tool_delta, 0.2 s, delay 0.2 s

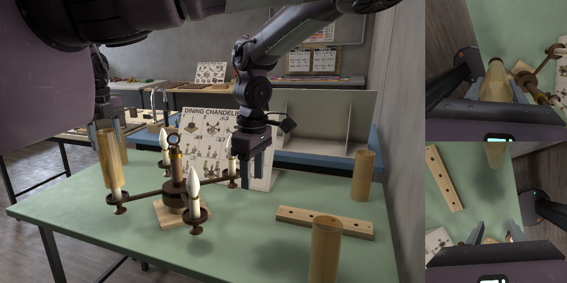R 79 313 611, 0 100 -1, -58 -1 -81, 53. L -310 252 754, 1 100 1, 68 -1 74, 57. Base. Camera 1308, -2 33 94, 100 5 0

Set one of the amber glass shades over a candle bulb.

R500500500500500500500 L501499527500500500494 B500500500
